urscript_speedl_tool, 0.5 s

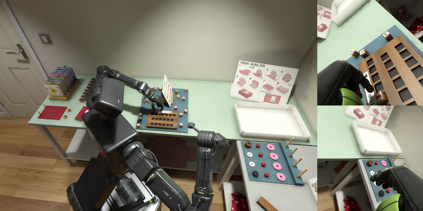R 244 816 493, 0 100 0, 78 0 62, 96, tips 15 -12 123, 21 106 124, 4 106 125, -13 107 122, -28 104 102. L -28 1025 951, -2 100 0, -100 -2 4, 16, tips 15 -25 124, 15 -68 126, 6 -44 72, -10 -40 65, -22 -40 57. Base. Camera 1107, -2 72 70, 100 2 0

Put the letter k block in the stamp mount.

speedl(in_tool([0.001, -0.002, -0.001, 0.00, 0.00, 0.00]), a=5) # right
rq_move(0) # right
set_thumb([0.000, 0.000, 0.000]) # right
set_index([0.000, 0.000, 0.000]) # right
set_middle([0.000, 0.000, 0.000]) # right
set_ring([0.000, 0.000, 0.000]) # right
set_little([0.000, 0.000, 0.000]) # right
speedl(in_tool([-0.099, 0.079, 0.002, 0.04, -0.01, -0.93]), a=5) # left
rq_move(214) # left
set_thumb([0.000, 0.000, 0.000]) # left
set_index([0.000, 0.000, 0.000]) # left
set_middle([0.000, 0.000, 0.002]) # left
set_ring([0.000, 0.000, 0.000]) # left
set_little([0.000, 0.000, 0.002]) # left
set_base([0.000, 0.000, 0.000])
